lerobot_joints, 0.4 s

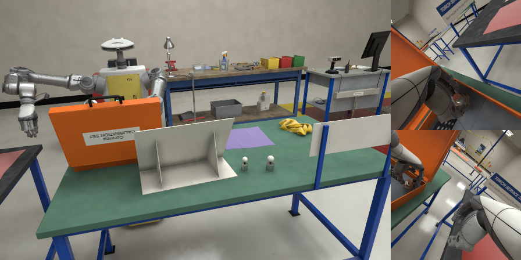R joints 37 104 -36 108 -91 52 -155, 539 -454 161, 0 0 -100, 100 0 0, 36, tips 14 25 134, 25 76 135, 6 77 135, -11 43 71. L joints 76 8 -68 84 38 -77 62, 660 -213 68, 5 1 -100, -89 45 -4, 32, tips 14 -24 134, 26 -73 136, 6 -72 135, -11 -46 60. Torso joints 630. Base. Camera 1903 123 630, -91 18 -38, 21 98 -5
{"right_j1.pos": 36.8, "right_j2.pos": 104.0, "right_j3.pos": -35.7, "right_j4.pos": 107.7, "right_j5.pos": -90.6, "right_j6.pos": 51.5, "right_j7.pos": -155.3, "right_grip.pos": 35, "right_thumb_x.pos": 14.3, "right_thumb_y.pos": 24.5, "right_thumb_z.pos": 134.0, "right_index_x.pos": 25.4, "right_index_y.pos": 76.5, "right_index_z.pos": 135.0, "right_middle_x.pos": 6.4, "right_middle_y.pos": 76.9, "right_middle_z.pos": 134.8, "right_ring_x.pos": -10.9, "right_ring_y.pos": 43.4, "right_ring_z.pos": 71.5, "left_j1.pos": 76.3, "left_j2.pos": 8.4, "left_j3.pos": -67.9, "left_j4.pos": 84.1, "left_j5.pos": 38.3, "left_j6.pos": -76.7, "left_j7.pos": 62.4, "left_grip.pos": 30, "left_thumb_x.pos": 14.3, "left_thumb_y.pos": -24.4, "left_thumb_z.pos": 133.9, "left_index_x.pos": 26.3, "left_index_y.pos": -72.8, "left_index_z.pos": 135.9, "left_middle_x.pos": 6.5, "left_middle_y.pos": -71.5, "left_middle_z.pos": 135.4, "left_ring_x.pos": -11.1, "left_ring_y.pos": -46.2, "left_ring_z.pos": 60.0, "t1.pos": 630.1, "forward.pos": 0.0, "left.pos": 0.0, "turn_left.pos": 0.0}

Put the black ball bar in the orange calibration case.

{"right_j1.pos": 36.9, "right_j2.pos": 103.9, "right_j3.pos": -35.7, "right_j4.pos": 107.8, "right_j5.pos": -90.6, "right_j6.pos": 51.6, "right_j7.pos": -155.2, "right_grip.pos": 35, "right_thumb_x.pos": 14.5, "right_thumb_y.pos": 25.1, "right_thumb_z.pos": 134.0, "right_index_x.pos": 25.4, "right_index_y.pos": 76.0, "right_index_z.pos": 135.0, "right_middle_x.pos": 6.4, "right_middle_y.pos": 76.9, "right_middle_z.pos": 134.8, "right_ring_x.pos": -10.9, "right_ring_y.pos": 42.9, "right_ring_z.pos": 71.1, "left_j1.pos": 79.7, "left_j2.pos": 10.9, "left_j3.pos": -63.3, "left_j4.pos": 88.0, "left_j5.pos": 42.2, "left_j6.pos": -82.3, "left_j7.pos": 61.6, "left_grip.pos": 52, "left_thumb_x.pos": 12.2, "left_thumb_y.pos": -14.7, "left_thumb_z.pos": 133.9, "left_index_x.pos": 25.9, "left_index_y.pos": -85.7, "left_index_z.pos": 135.5, "left_middle_x.pos": 6.5, "left_middle_y.pos": -85.4, "left_middle_z.pos": 135.4, "left_ring_x.pos": -11.0, "left_ring_y.pos": -43.7, "left_ring_z.pos": 69.7, "t1.pos": 630.1, "forward.pos": 0.1, "left.pos": -0.2, "turn_left.pos": 0.0}
